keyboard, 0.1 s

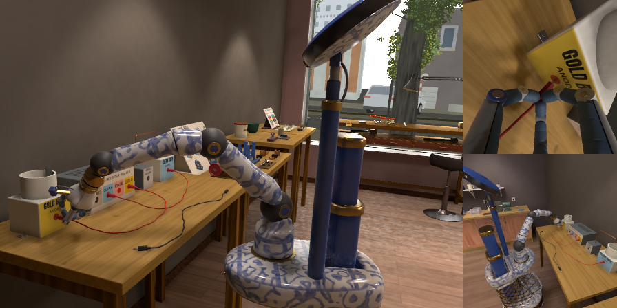R -507 463 1120, -56 80 22, -5 -30 95, 5, tips 0 -9 133, 10 6 132, -9 7 134. Base. Camera 1374, 1 20 98, 100 -4 0

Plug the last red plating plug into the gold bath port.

> a1 x4
